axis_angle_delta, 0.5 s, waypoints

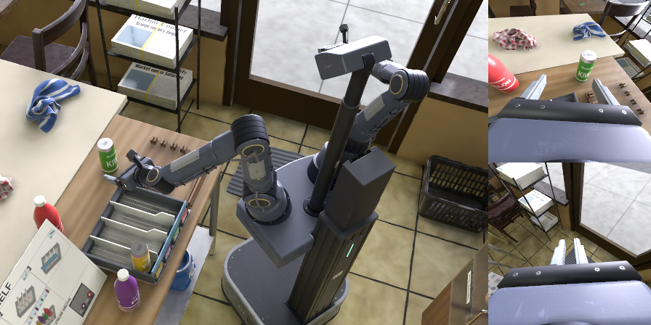R 415 -351 1079, 81 -13 -57, -16 -99 0, 16. L 347 552 1018, 83 25 -51, 29 -96 0, 92. Base. Camera -653 895 2383, 47 -40 -79, -57 -82 8

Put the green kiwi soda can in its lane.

right position: 0.0 0.0 0.0; rotation: 0.25 -0.10 0.96 0.5
left position: 9.8 -2.7 -1.4; rotation: -0.11 0.53 -0.84 11.4
base: 0.0 0.0 -0.1
